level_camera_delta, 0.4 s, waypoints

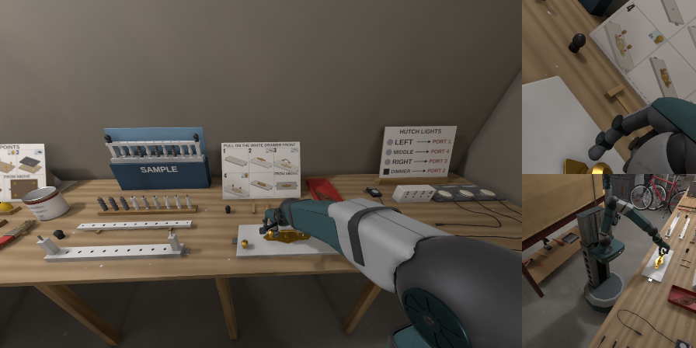R 41 547 469, 0 100 0, -27 0 96, 10, tips 1 29 125, 30 64 125, 6 44 70. Base. Head 12 31. Camera 1451, 0 52 86, 100 0 0

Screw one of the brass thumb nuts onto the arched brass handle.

R500500500500500500490t512514499i494486496m500500499 B500500500 E500501
